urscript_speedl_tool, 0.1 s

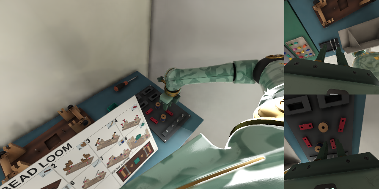R 135 561 381, 0 100 0, 69 0 72, 26. L -424 302 25, 3 100 -6, 98 -2 18, 32. Base. Head -31 50. Camera 610, 0 77 64, 100 0 0

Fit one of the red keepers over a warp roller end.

speedl(in_tool([0.000, 0.000, 0.000, 0.00, 0.00, 0.00]), a=5) # right
rq_move(195) # right
speedl(in_tool([0.000, 0.000, 0.000, 0.00, 0.00, 0.00]), a=5) # left
rq_move(182) # left
set_base([0.000, 0.000, 0.00])
set_head([0.00, 0.00])
